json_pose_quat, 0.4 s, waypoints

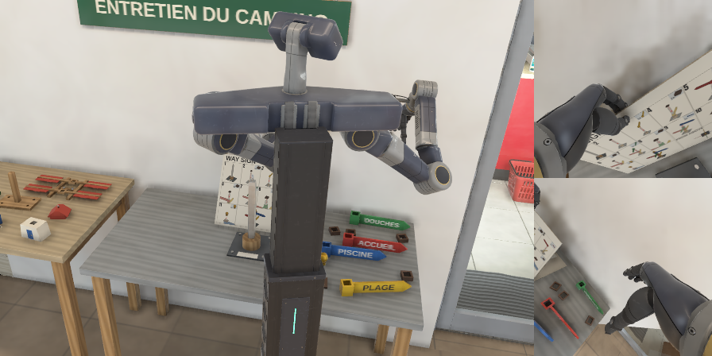R 380 -473 1211, 0 0 -100, 100 0 0, 96, tips 15 -12 123, 21 106 124, 4 106 125, -13 107 122, -28 104 102. L 597 -36 998, -16 6 -98, -92 35 18, 0, tips 15 -43 123, 24 -56 125, 6 -56 125, -10 -42 56, -22 -42 51. Base. Camera -1229 253 1938, 87 -13 -48, -13 -99 3
{"right": {"position": [0.380, -0.473, 1.211], "rotation": [0.002, -0.707, -0.707, 0.000], "gripper": 0.096, "thumb": [0.015, -0.012, 0.123], "index": [0.021, 0.106, 0.124], "middle": [0.004, 0.106, 0.125], "ring": [-0.013, 0.107, 0.122], "little": [-0.028, 0.104, 0.102]}, "left": {"position": [0.597, -0.036, 0.998], "rotation": [0.049, 0.565, -0.820, -0.073], "gripper": 0.000, "thumb": [0.015, -0.043, 0.123], "index": [0.024, -0.056, 0.125], "middle": [0.006, -0.056, 0.125], "ring": [-0.010, -0.042, 0.056], "little": [-0.022, -0.042, 0.051]}, "base": [0.000, 0.000, 0.000]}

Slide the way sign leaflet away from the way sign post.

{"right": {"position": [0.380, -0.472, 1.212], "rotation": [0.001, -0.707, -0.707, 0.000]}, "left": {"position": [0.617, 0.014, 1.002], "rotation": [0.047, 0.566, -0.820, -0.069], "thumb": [0.017, -0.062, 0.115], "index": [0.022, -0.046, 0.121], "middle": [0.005, -0.048, 0.120]}, "base": [0.000, 0.000, -0.001]}
